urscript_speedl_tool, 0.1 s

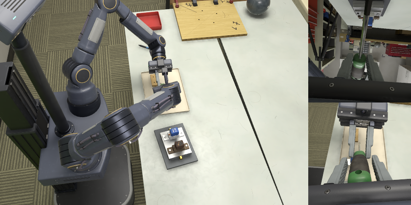R 41 1004 800, -9 68 73, 96 -13 24, 48. L 37 1028 833, 12 27 -96, 99 0 13, 27. Base. Camera 1220, 0 82 58, 100 0 0

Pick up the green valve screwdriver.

speedl(in_tool([0.000, 0.000, 0.000, 0.00, 0.00, 0.00]), a=5) # right
rq_move(237) # right
speedl(in_tool([0.000, 0.000, 0.000, 0.00, 0.00, 0.00]), a=5) # left
rq_move(254) # left
set_base([0.000, 0.000, 0.00])
